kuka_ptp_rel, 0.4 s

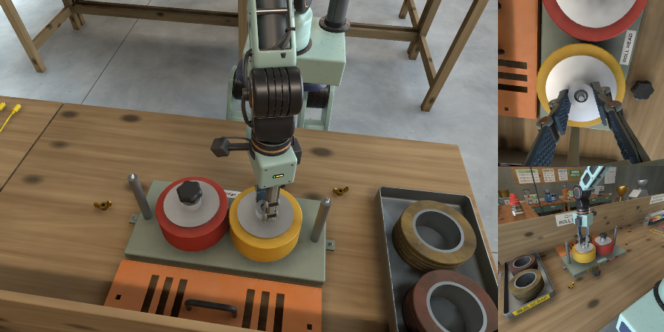R joints 17 33 23 103 -17 48 -98, 523 10 138, 0 0 -100, -92 -38 0, 36. Torso joints 388. Base. Camera 909 30 729, -63 -9 -77, -15 99 1

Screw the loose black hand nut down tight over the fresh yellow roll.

PTP_REL {A1 0.01, A2 -0.01, A3 0.02, A4 -0.08, A5 0.03, A6 0.12, A7 -0.03}
GRIP(56.2)
